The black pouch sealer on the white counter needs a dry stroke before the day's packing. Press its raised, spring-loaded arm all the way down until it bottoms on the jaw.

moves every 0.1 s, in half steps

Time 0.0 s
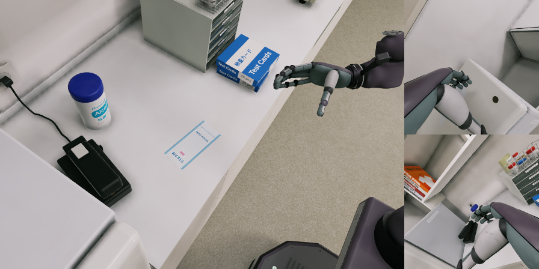C558 R575647373428518433432504573114t515476637i521609641m504609641r487610636l472611618e687588341 L509632251415519548551517584114t515524637i521391641m504391641r487390636l472389618e631592193

R501498499 L501500499
Rt508505502i500504499m500501500
Rt538528503i502518494m500509500r500505499l500501500
Rt566565490i503529487m500533495r498518496l497506496
Rt561597466i505540475m500541490r497534489l494513491
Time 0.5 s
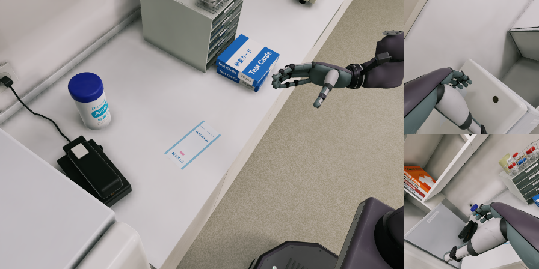C558 R575647372428518433432504573107t556503640i523627635m504623641r487617635l471611618e687588341 L509632251415519548551517584114t515524637i521391641m504391641r487390636l472389618e631592193

Rt517607447i504526482m500545478r496537483l489521483
Rt482579456m500525484r496527484l489521481
Ri501508492m500514489r498514489l494510490
Rt487512494i498501500r499508493l498504496
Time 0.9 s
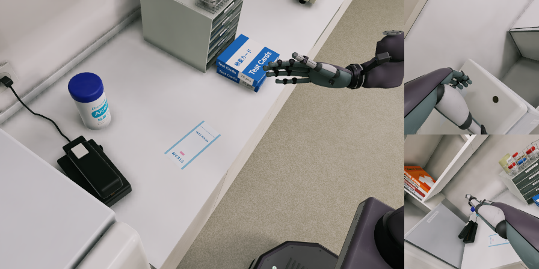C558 R575647372428518433432504573033t570613586i527654615m504666620r482656616l460631603e687588341 L509632251415519548551517584114t515524637i521391641m504391641r487390636l472389618e631592193

Rt495493506i491471521m499475517r500490508l500499501
Rt492475514i488428534m500407521r503433525l502471515
Rt480458512i492402523m502375478r507384495l510420508
Rt466448500i498423505m503404441r508394446l516406470
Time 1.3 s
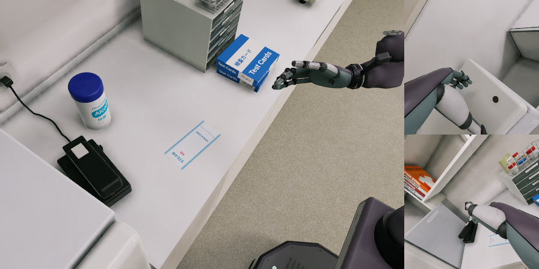C558 R575647372428518433432504573000t556592599i515588647m503574638r484587638l463594620e687588341 L509632251415519548551517584114t515524637i521391641m504391641r487390636l472389618e631592193

Rt468457493i500463497m503461443r507445434l515438444
Rt479473494i500491498
R500500500t492490496i500495498m500499494
Rt496496498m500500498r500500497l500500495
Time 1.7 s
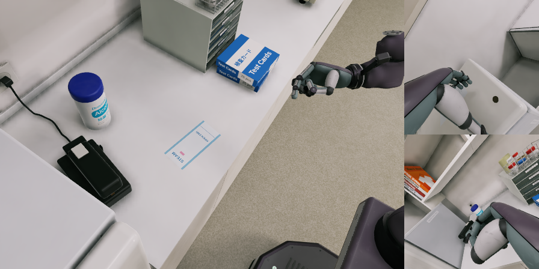C558 R575647372428518433432504573000t525549592i515549643m506535581r491532572l478532565e687588341 L509632251415519548551517584114t515524637i521391641m504391641r487390636l472389618e631592193

R490500499504500498500t497498498i500495498l500500498
R476500497508502494500i500496499
R453504492518502489500t499499499
R427506487525504485500
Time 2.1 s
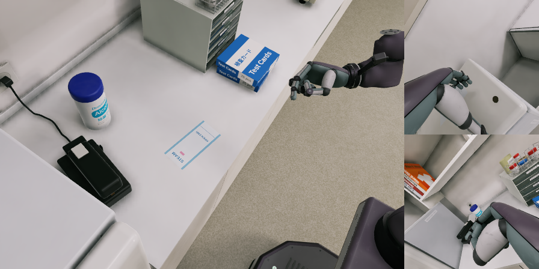C558 R572648372429522434432503574000t522547590i515543641m506535580r491532571l478532563e686588341 L509632251415519548551517584114t515524637i521391641m504391641r487390636l472389618e631592193

R404510483533504482500
R386512476540506480500
R373516470546508480500
R364518464549508483500
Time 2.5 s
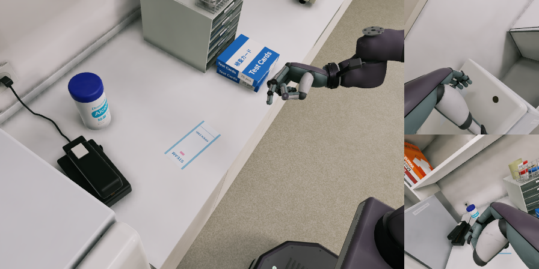C558 R555651370431542442434495575000t522547589i515542641m506535580r491532571l478532563e680589344 L509632251415519548551517584114t515524637i521391641m504391641r487390636l472389618e631592193

R361522459550508484500
R360526455550506487500
R358528450551506490500
R358528448552504494500e375512491
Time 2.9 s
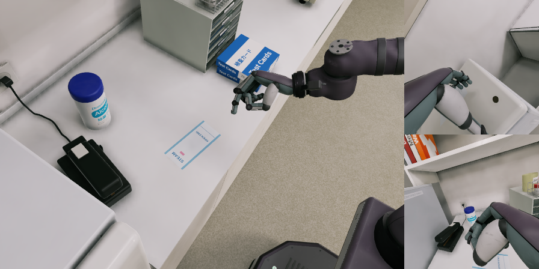C558 R536656365434560455435483574000t522547589i515542641m506535580r491532571l478532563e666590348 L509632251415519548551517584114t515524637i521391641m504391641r487390636l472389618e631592193

R358530445552504497500e368516481
R359534443554502501500e365524478
R360538442554502504500e363534480
R363542442551500506500
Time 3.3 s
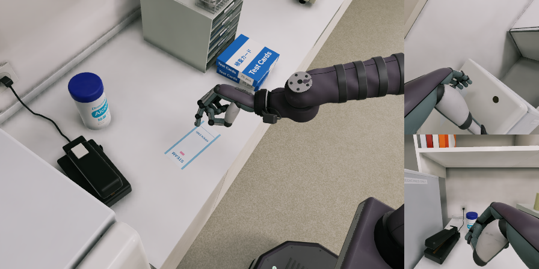C558 R511663358435572477435462566000t522547589i515542641m506535580r491532571l478532563e645593346 L509632251415519548551517584114t515524637i521391641m504391641r487390636l472389618e631592193

R365546440551498509500
R367550440551496512500
R370554440552494515500
R375558441549492518500
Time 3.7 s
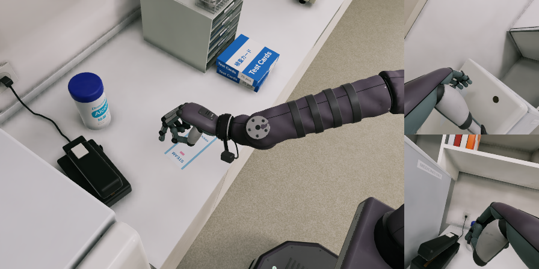C558 R489671350432573496436443551000t522547589i515542641m506535580r491532571l478532563e623602342 L509633251415519548551517584114t515524637i521391641m504391641r487390636l472389618e631592193

R380562444549490521500
R386568446548490522500
R396570453543490521500
R408570458536490520500
